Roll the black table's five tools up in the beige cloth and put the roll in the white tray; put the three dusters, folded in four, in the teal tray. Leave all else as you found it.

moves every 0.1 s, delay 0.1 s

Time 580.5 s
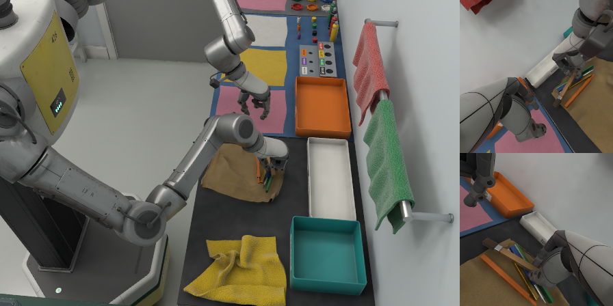C550 R535755443502600500599498512000t517539634i517562635m507547571r489545562e449723377 L523739484502600499404502526019t515474634i517425636m507453580r489457571e472643561

R499497499t502520493m500501497r500501498
R499495499t502520492
R498493499t502520492m500501498r500502499
R497493498t502520492e503497497
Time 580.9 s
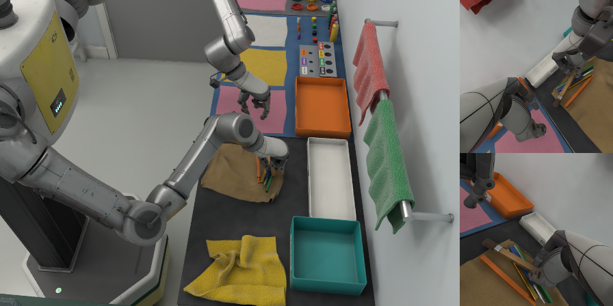C550 R535753443502600500599498512000t517539634i517562635m507548568r489546560e449723377 L523739484502600499404502526019t515474634i517425636m507453580r489457571e472643561

R496492496501501500500t502520493e502498495
R495492495502502500500t502520493
R494492494502503500500t502520493
R493492493502503500500t502520493
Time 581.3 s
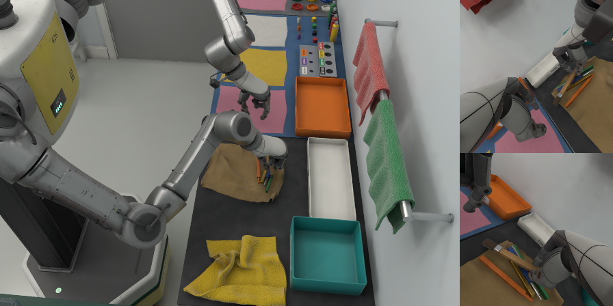C550 R533750442502600502600497510000t517539634i517562635m507549568r489547560e448723375 L523739484502600499404502526019t515474634i517425636m507453580r489457571e472643561

R492493493502503500500t502520492
R491494493502503500500t502520492
R490495492502504500500t502520492
R489497491502504500500t502520493
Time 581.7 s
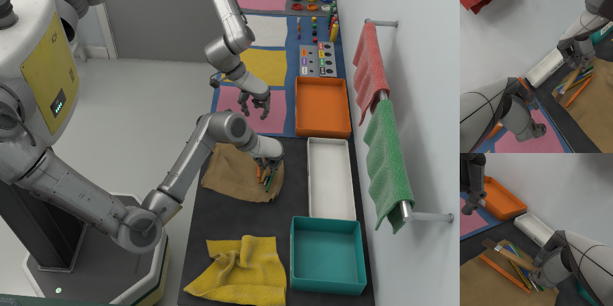C550 R530748439503600505600497504000t517539634i517562635m507549568r489547560e446725373 L523739484502600499404502526019t515474634i517425636m507453580r489457571e472643561

R488500491502504501500t502520493
R487502491501504501500t502520493
R487502491501505500500t502520492
R487503490501505500500t502520492
